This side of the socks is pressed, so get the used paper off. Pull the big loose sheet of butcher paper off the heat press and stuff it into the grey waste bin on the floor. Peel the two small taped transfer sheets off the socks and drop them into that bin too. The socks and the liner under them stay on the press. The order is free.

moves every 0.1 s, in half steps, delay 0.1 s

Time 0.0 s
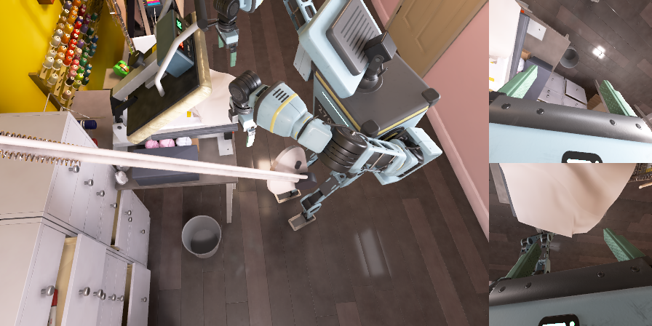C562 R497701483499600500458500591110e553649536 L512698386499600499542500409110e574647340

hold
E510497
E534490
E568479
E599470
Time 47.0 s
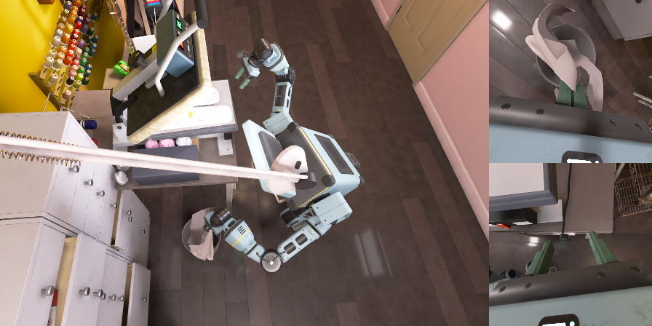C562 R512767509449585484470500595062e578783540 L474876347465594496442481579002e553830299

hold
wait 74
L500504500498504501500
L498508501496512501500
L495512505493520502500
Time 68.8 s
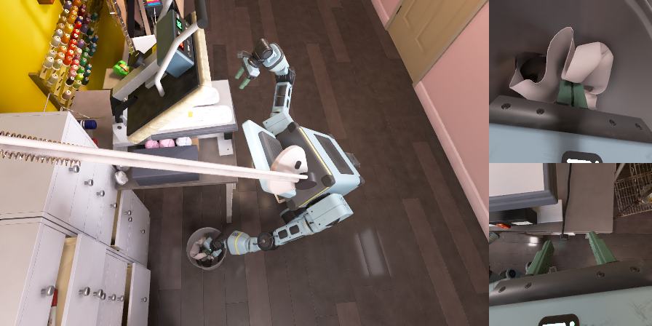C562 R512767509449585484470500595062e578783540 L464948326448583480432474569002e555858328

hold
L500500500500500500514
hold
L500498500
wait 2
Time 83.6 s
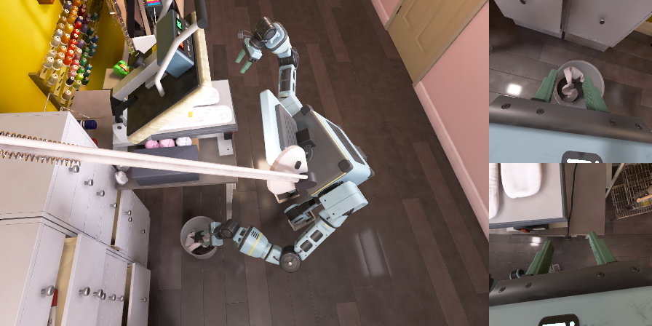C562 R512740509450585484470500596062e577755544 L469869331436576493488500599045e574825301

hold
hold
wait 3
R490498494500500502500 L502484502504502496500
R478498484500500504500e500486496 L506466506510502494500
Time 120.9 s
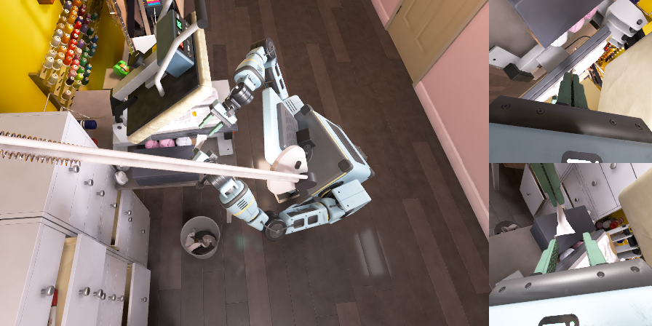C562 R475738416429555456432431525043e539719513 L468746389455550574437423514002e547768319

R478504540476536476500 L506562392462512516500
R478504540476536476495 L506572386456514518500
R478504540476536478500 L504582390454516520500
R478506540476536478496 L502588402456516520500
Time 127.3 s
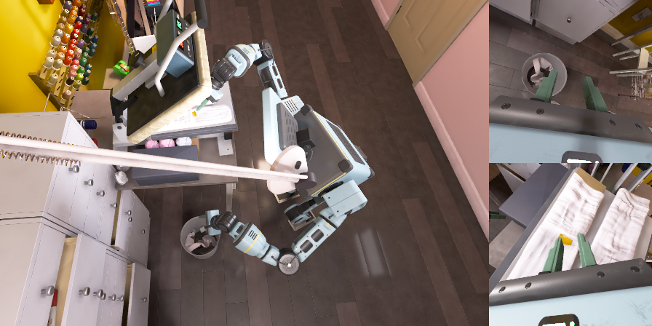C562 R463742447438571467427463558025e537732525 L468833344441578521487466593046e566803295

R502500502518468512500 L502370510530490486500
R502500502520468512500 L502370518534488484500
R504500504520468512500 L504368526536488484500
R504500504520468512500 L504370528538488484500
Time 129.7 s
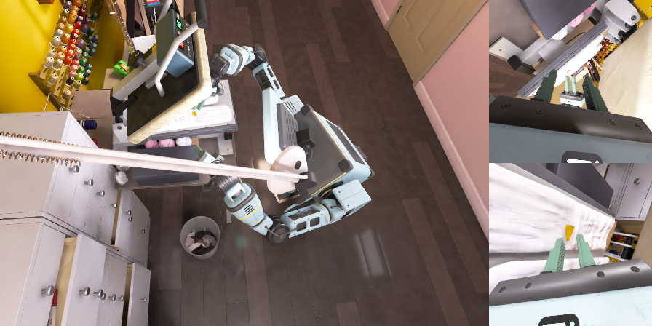C562 R463746448452576455445434448022e531740526 L474738388455548575436424510046e547766318

R488516496
R490516494
R492512494
R492508494
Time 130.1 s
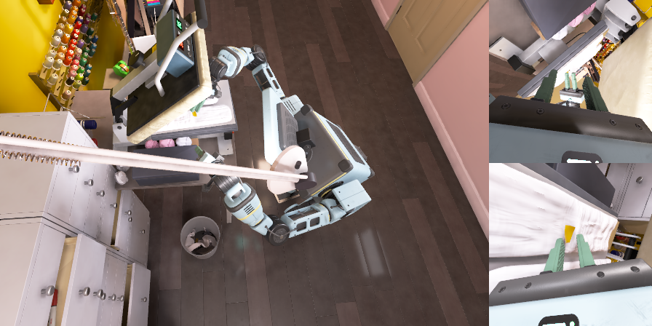C562 R461749447452575455445434449022e530741526 L474738388455548575436424510046e547766318

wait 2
R498506500
hold
R498506500500500500491
R500506502
R502506502500500500479
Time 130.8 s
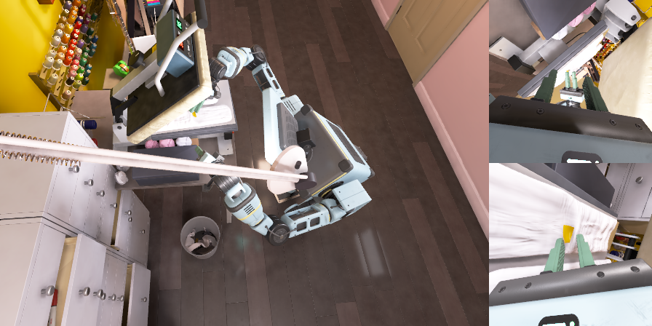C562 R460749446452575455445434448014e530741526 L474738388455548575436424510046e547766318

R504502504
R506504504
R504504504
R502504504
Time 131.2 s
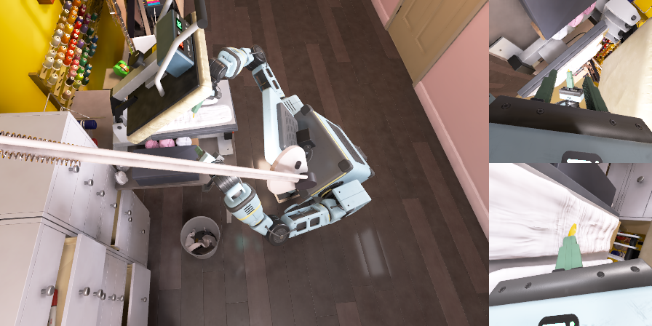C562 R461750447452575455445434448000e530742527 L474738388455548575436424510046e547766318

R502502502
hold
hold
hold
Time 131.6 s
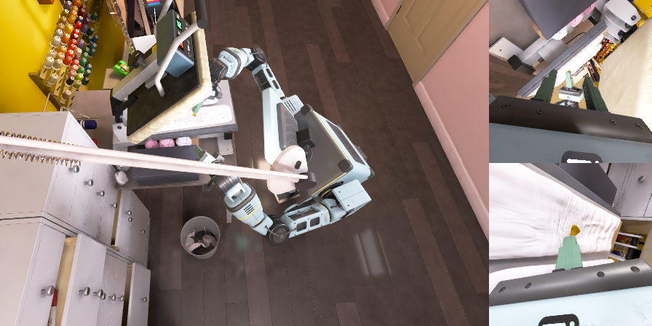C562 R462750448452575455445434449000e530743527 L474738388455548575436424510046e547766318

hold
hold
hold
hold
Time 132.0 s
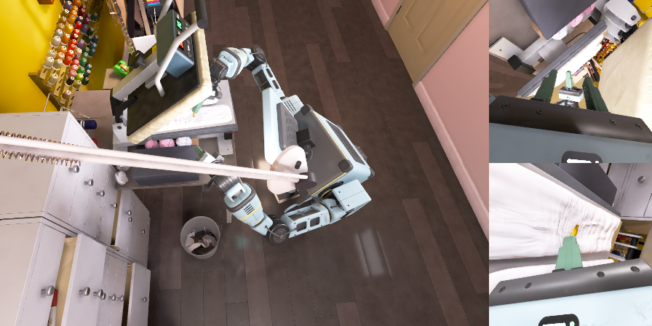C562 R462750447452575455445434449000e530743527 L474738388455548575436424510046e547766318

hold
hold
hold
hold
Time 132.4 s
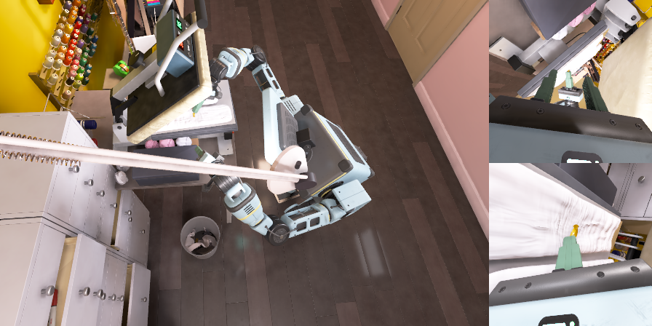C562 R462750447452575455445434449000e530743527 L474738388455548575436424510046e547766318

hold
hold
hold
hold
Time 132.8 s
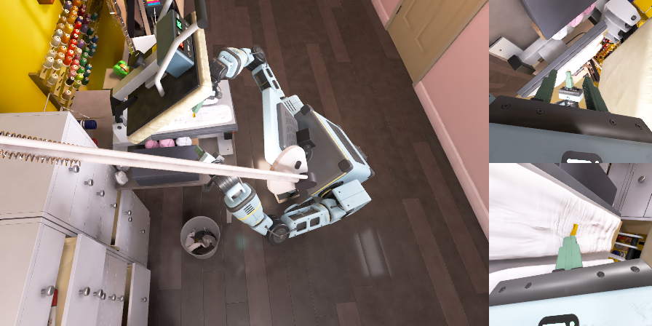C562 R462750447452575455445434449000e530743527 L474738388455548575436424510046e547766318

hold
hold
hold
hold
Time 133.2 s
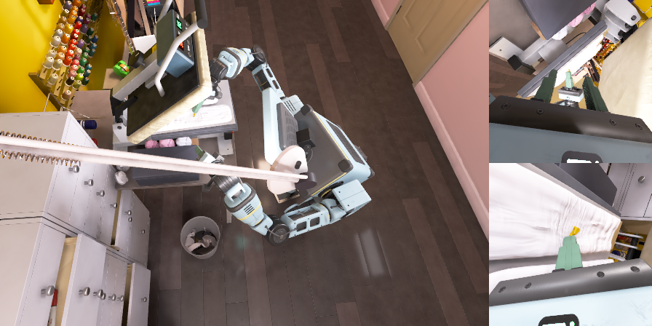C562 R462750447452575455445434449000e530743527 L474738388455548575436424510046e547766318

hold
hold
hold
hold
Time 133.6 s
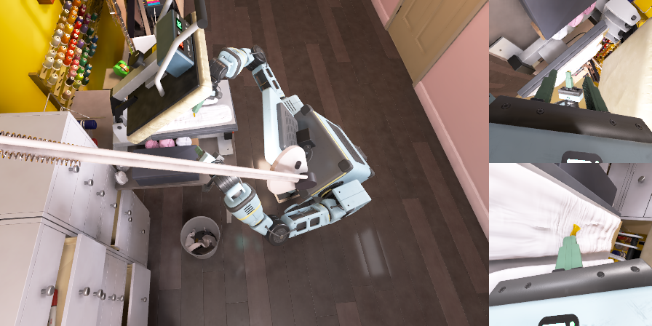C562 R462750447452575455445434449000e530743527 L474738388455548575436424510046e547766318

hold
hold
hold
hold
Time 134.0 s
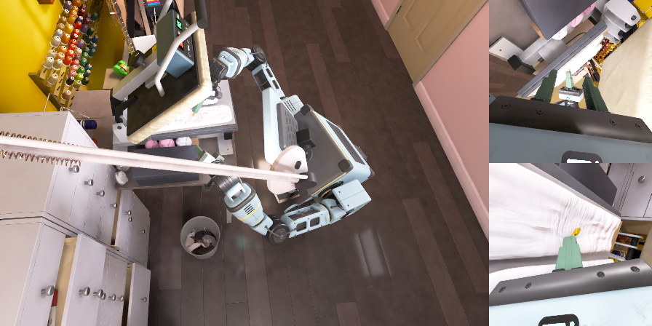C562 R462750447452575455445434449000e530743527 L474738388455548575436424510046e547766318

hold
hold
hold
hold
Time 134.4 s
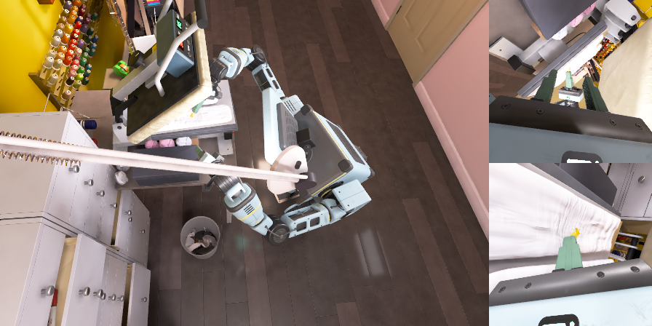C562 R462750447452575455445434449000e530743527 L474738388455548575436424510046e547766318

hold
hold
hold
hold
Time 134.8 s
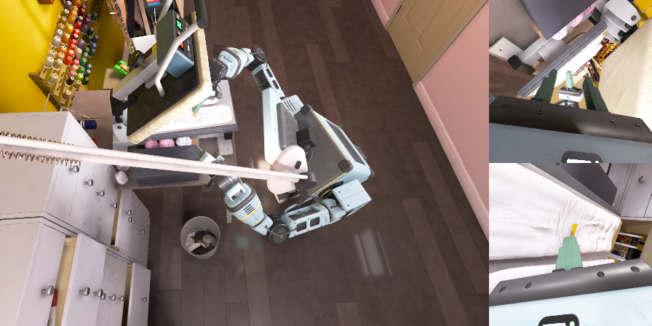C562 R462750447452575455445434448000e530743527 L474738388455548575436424510046e547766318

hold
hold
hold
hold
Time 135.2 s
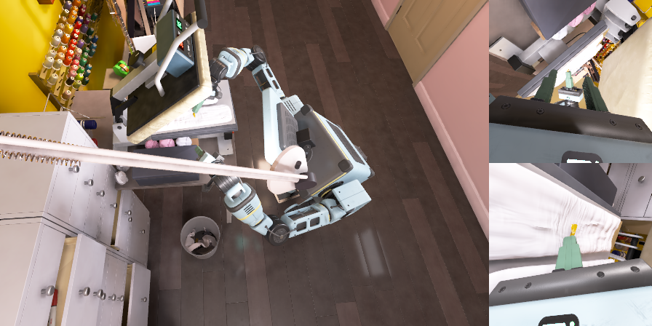C562 R462750447452575455445434448000e530743527 L474738388455548575436424510046e547766318

hold
hold
hold
hold
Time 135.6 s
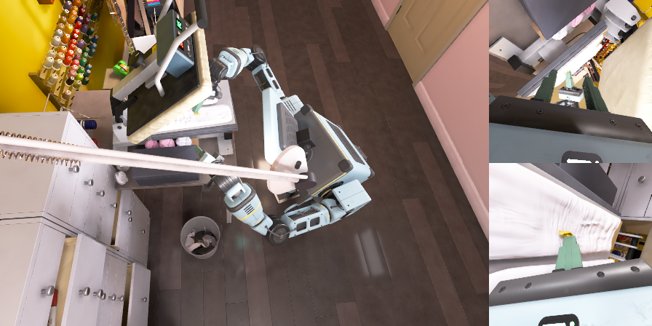C562 R462750448452575455445434448000e530743527 L474738388455548575436424510046e547766318

hold
hold
hold
hold
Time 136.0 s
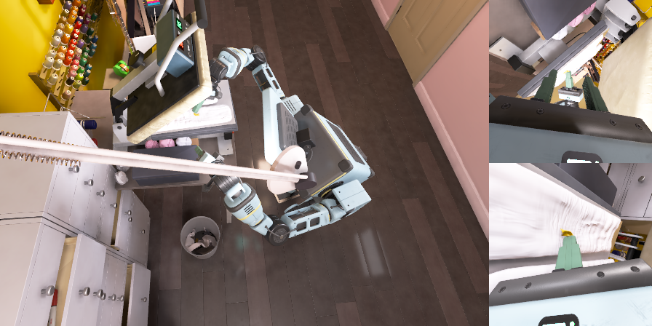C562 R462750447452575455445434448000e530743527 L474738388455548575436424510046e547766318

hold
hold
hold
hold
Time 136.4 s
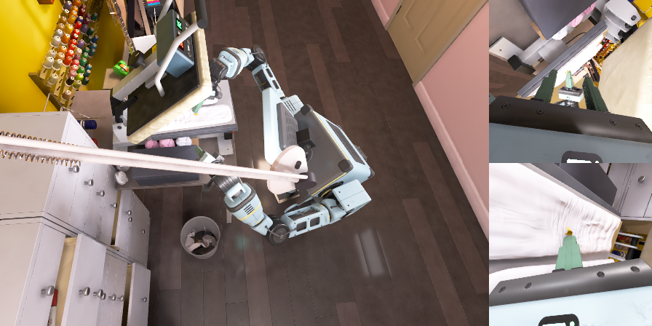C562 R462750447452575455445434448000e530743527 L474738388455548575436424510046e547766318

hold
hold
hold
hold
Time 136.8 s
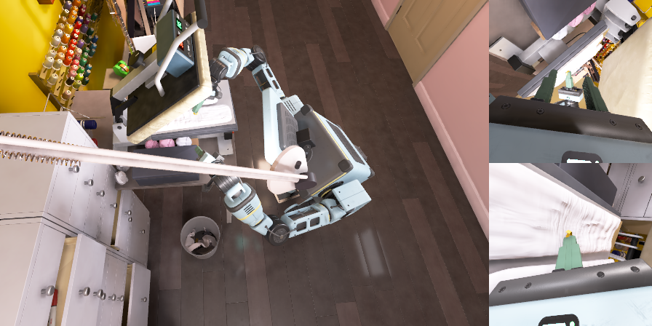C562 R462750447452575455445434449000e530743527 L474738388455548575436424510046e547766318

hold
hold
hold
hold
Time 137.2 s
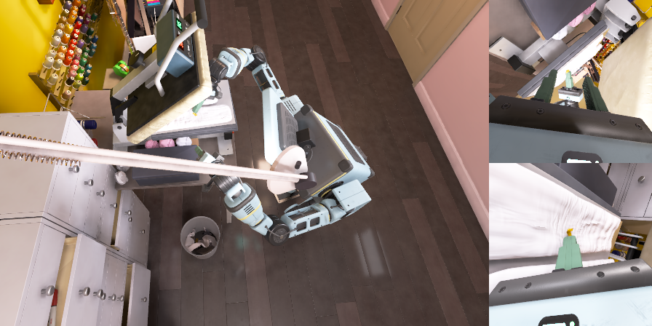C562 R462750448452575455445434448000e530743527 L474738388455548575436424510046e547766318

hold
hold
hold
hold
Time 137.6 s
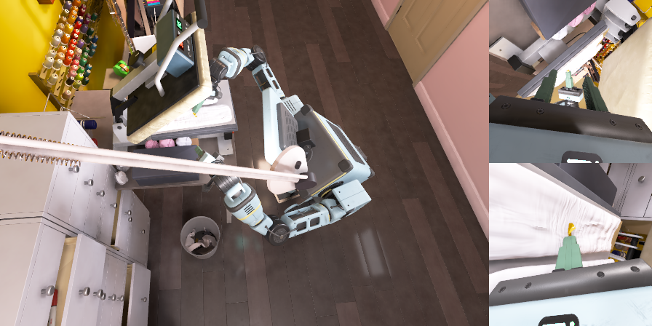C562 R462750447452575455445434448000e530743527 L474738388455548575436424510046e547766318

hold
hold
hold
hold
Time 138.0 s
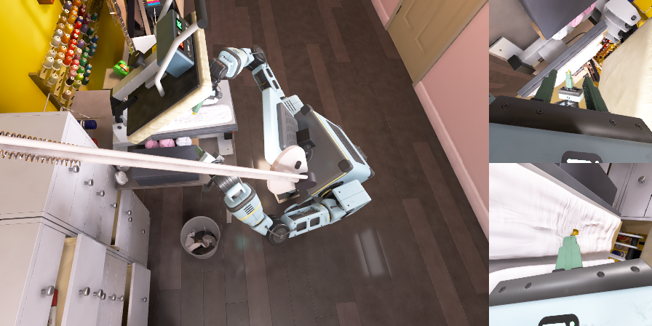C562 R462750448452575455445434448000e530743527 L474738388455548575436424510046e547766318

hold
hold
hold
hold
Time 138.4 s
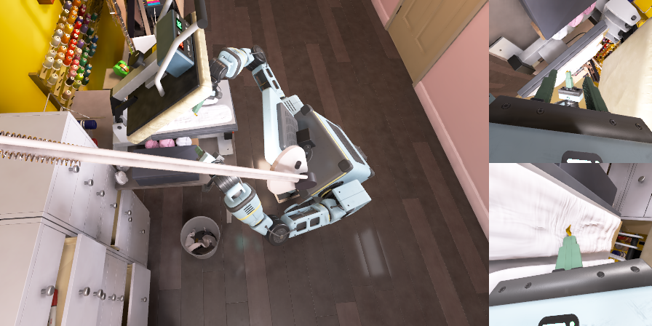C562 R462750448452575455445434448000e530743527 L474738388455548575436424510046e547766318

hold
hold
hold
hold
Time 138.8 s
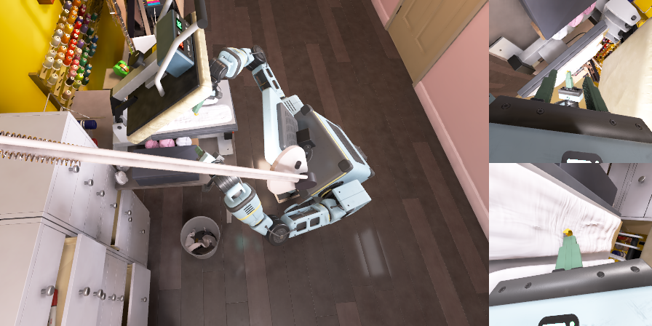C562 R462750447452575455445434448000e530743527 L474738388455548575436424510046e547766318

hold
hold
hold
hold
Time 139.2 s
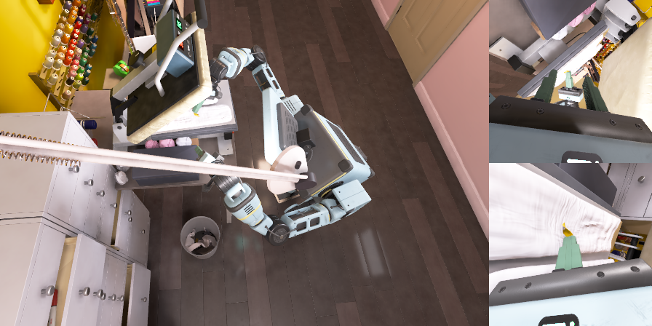C562 R462750447452575455445434449000e530743527 L474738388455548575436424510046e547766318

hold
hold
hold
hold
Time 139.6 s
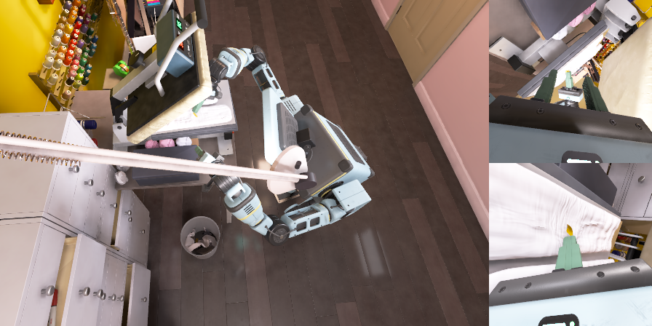C562 R462750447452575455445434449000e530743528 L474738388455548575436424510046e547766318

hold
hold
hold
hold
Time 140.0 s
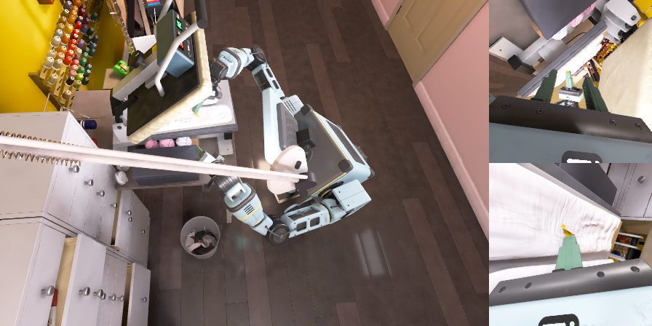C562 R462750447452575455445434448000e530743527 L474738388455548575436424510046e547766318

hold
hold
hold
hold
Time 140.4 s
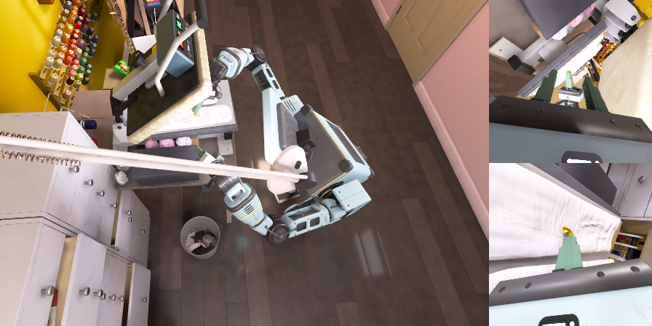C562 R462750448452575455445434449000e530743527 L474738388455548575436424510046e547766318

hold
hold
hold
hold
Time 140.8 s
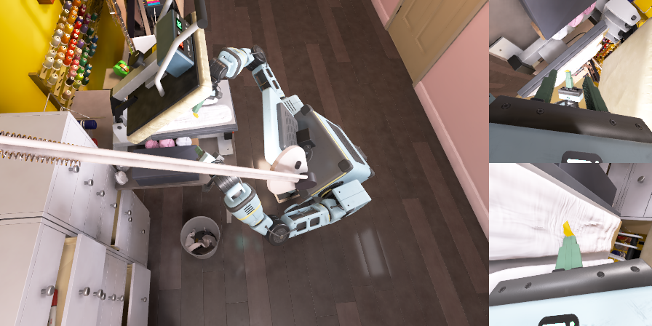C562 R462750448452575455445434449000e530743527 L474738388455548575436424510046e547766318

hold
hold
hold
hold
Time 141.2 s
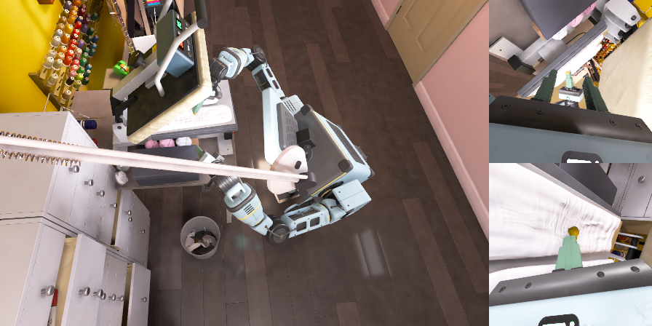C562 R462750447452575455445434448000e530743527 L474738388455548575436424510046e547766318

hold
hold
hold
hold
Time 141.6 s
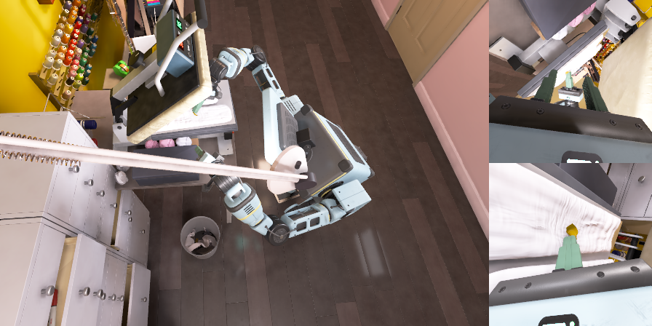C562 R462750448452575455445434448000e530743527 L474738388455548575436424510046e547766318

hold
R502494502
R502486502
R504476504
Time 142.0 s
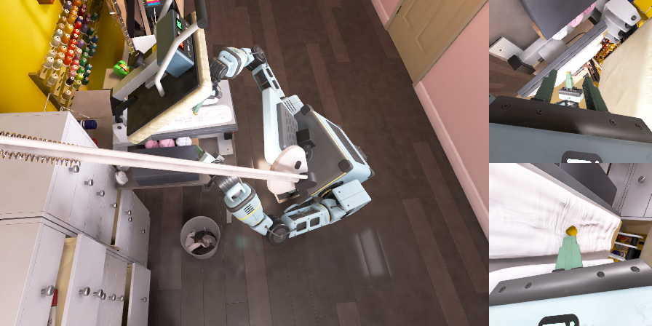C562 R462749448452575455445434448000e530742527 L474738388455548575436424510046e547766318

R506474504
R506476504
R504482504
R502490502
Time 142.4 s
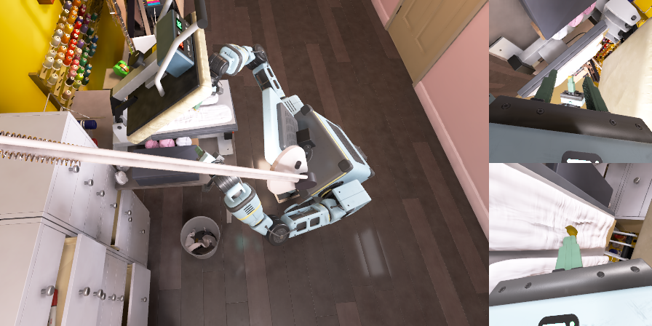C562 R463744449452575455445434448000e531740527 L474738388455548575436424510046e547766318

hold
hold
hold
hold
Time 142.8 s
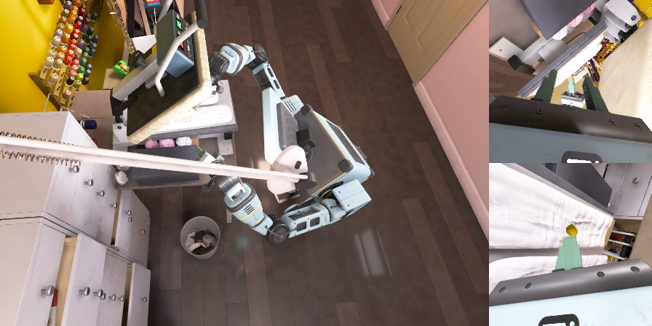C562 R463744449452575455445434448000e531740526 L474738388455548575436424510046e547766318

R500498490496504500500
R502496476494506500500
R506494458488512502500
R508492442484516502500
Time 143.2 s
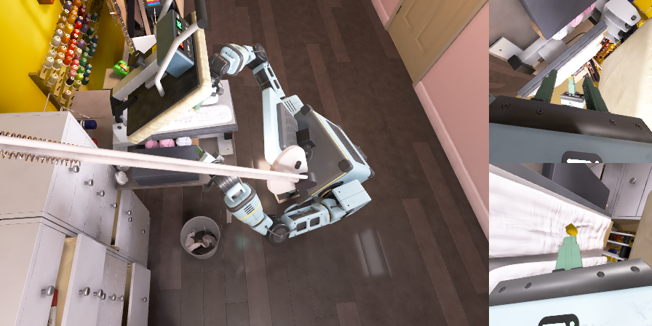C562 R464743444449573454443432454000e531738525 L474738388455548575436424510046e547766318

R510490434482518500500
R510492430480520500500
R510496430478520500500
R510500430476520502500
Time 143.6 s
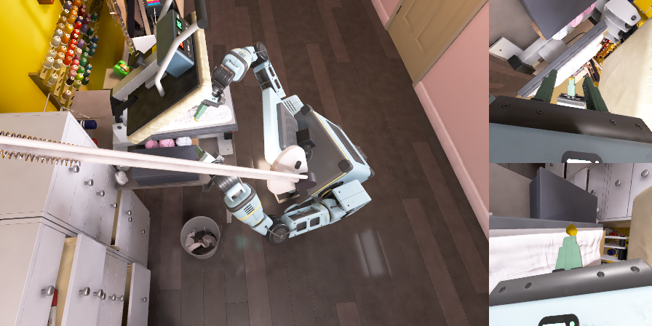C562 R466741429443566452438427473000e532730520 L474738388455548575436424510046e547766318

R510506430476522502500
R510510432476524500500
R510512436476522500500
R508512440478520500500
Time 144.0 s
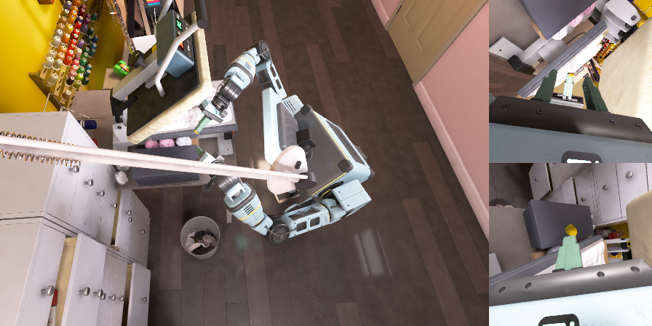C562 R468743414434557451436423496000e533721512 L474738388455548575436424510046e547766318

R506510454482516500500
R504506472488510500500e496486478
R502502488494506500500e494498492
hold
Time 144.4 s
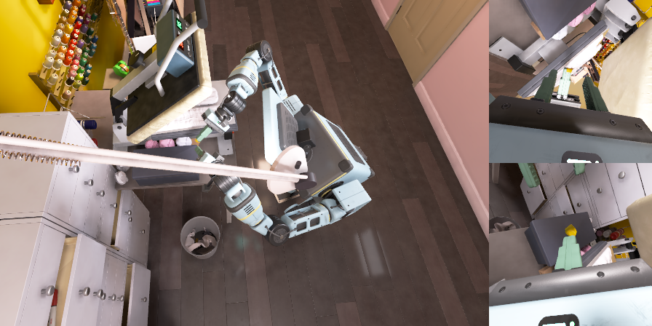C562 R469745407430553452436424509000e533717506 L474738388455548575436424510046e547766318

hold
hold
R500500500
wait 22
L494504510
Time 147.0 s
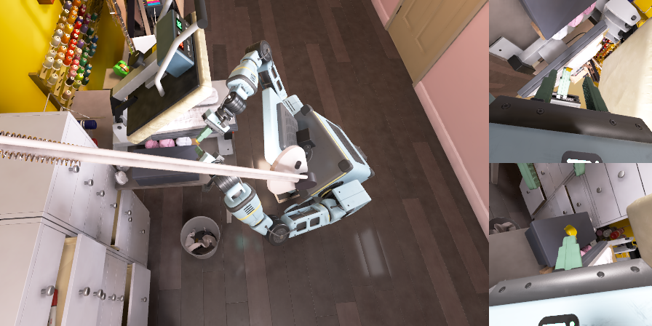C562 R469745407430553452436424509000e533717506 L474738388455548575436424510046e547766318

L490510524
L486514536
L484516540500500500497
L484516536
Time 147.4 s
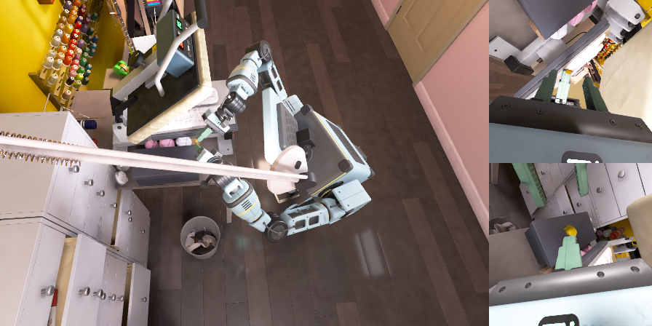C562 R469745407430553452436424509000e533717506 L471741395455548575436424510046e545766323

L486514530
L488512522
L490510518500500500494
L492508512
